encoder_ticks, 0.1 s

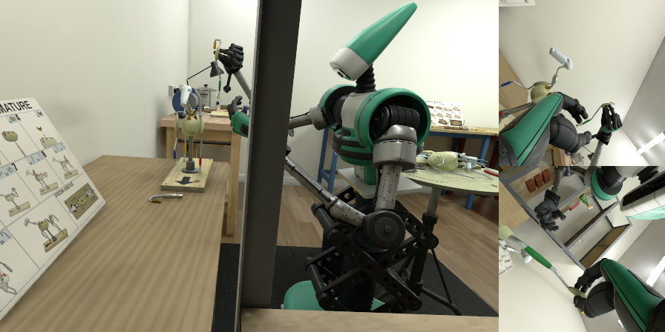R joints 69 27 -10 90 121 -71 -136, 559 -87 1270, 64 74 24, -75 66 -2, 8, tips 14 32 124, 23 55 126, 6 56 125, -10 43 56, -22 42 50. L joints 17 29 -12 126 120 -19 31, 467 72 1122, -7 -86 51, -99 2 -10, 22, tips 15 -28 125, 24 -65 125, 6 -65 125, -10 -40 66, -21 -39 59. Torso joints 189. Base. Camera 511 1075 1190, -7 -96 -26, -100 5 7
2833,2352,1940,3077,3424,1242,497,8,14,32,124,23,55,126,6,56,125,-10,43,56,-22,42,50,2242,2380,1915,3487,3409,1829,2405,22,15,-28,125,24,-65,125,6,-65,125,-10,-40,66,-21,-39,59,189,0,0,2048

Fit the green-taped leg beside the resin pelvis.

2833,2351,1939,3075,3424,1241,495,0,16,44,120,22,47,122,6,52,124,-10,43,56,-21,41,51,2307,2383,1866,3447,3404,1862,2449,22,15,-28,125,24,-65,125,6,-65,125,-10,-40,66,-21,-39,59,190,0,0,2048
